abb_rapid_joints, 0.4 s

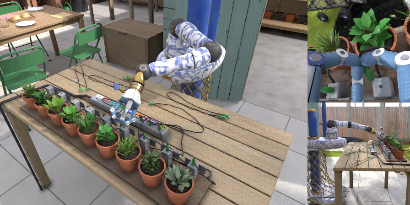R joints -64 91 -81 105 -24 -55 -112, 720 149 143, 87 19 -46, -27 -60 -76, 1, tips 0 -7 133, 8 6 133, -8 2 131. Torso joints 560. Base. Camera 1183 677 736, -64 -49 -58, -60 80 -1
MoveAbsJ [-64.0,91.2,-81.1,105.5,-24.4,-54.8,-111.7], vmax, fine, tool0;
g_MoveTo 0.6;
Set_thumb [0.0,-6.5,132.5];
Set_index [8.3,6.2,132.8];
Set_middle [-7.7,2.0,131.4];
Set_torso [560.4];
Set_base [0.0,0.0,0.0];

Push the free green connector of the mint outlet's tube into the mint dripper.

MoveAbsJ [-64.1,91.3,-81.1,106.0,-24.3,-55.3,-111.9], vmax, fine, tool0;
g_MoveTo 0.0;
Set_thumb [0.0,-4.4,131.3];
Set_index [4.2,2.1,129.7];
Set_middle [-4.7,3.0,130.3];
Set_base [-0.1,0.2,0.0];
